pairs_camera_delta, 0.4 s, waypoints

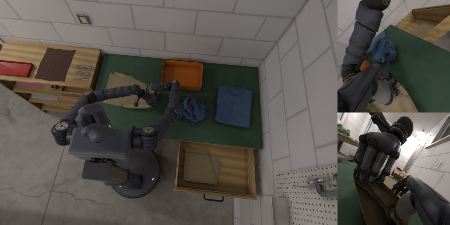R -146 -149 1656, -57 41 71, -82 -28 -49, 42, tips 15 17 124, 21 73 125, 4 75 125, -13 76 122, -28 74 109. L -130 -59 1591, -1 37 93, -99 -13 4, 0, tips 14 -32 123, 21 -46 124, 4 -46 124, -13 -47 122, -28 -49 109. Base. Camera 2361, 0 -36 -93

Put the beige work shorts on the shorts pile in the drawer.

R: position x=+6 y=-11 z=+4 rotation rx=+0.9 ry=+2.1 rz=+0.3 grip=-11 thumb thumb_x=+0 thumb_y=+6 thumb_z=+0 index index_x=+0 index_y=-6 index_z=+0 middle middle_x=+0 middle_y=-6 middle_z=+0 ring ring_x=+0 ring_y=-8 ring_z=+0 little little_x=+0 little_y=-8 little_z=+0 | L: position x=+0 y=+0 z=-1 thumb thumb_x=+7 thumb_y=-41 thumb_z=-21 index index_x=-3 index_y=+22 index_z=-13 middle middle_x=+2 middle_y=+11 middle_z=-6 ring ring_x=+0 ring_y=-1 ring_z=-1 little little_x=+0 little_y=+0 little_z=+0
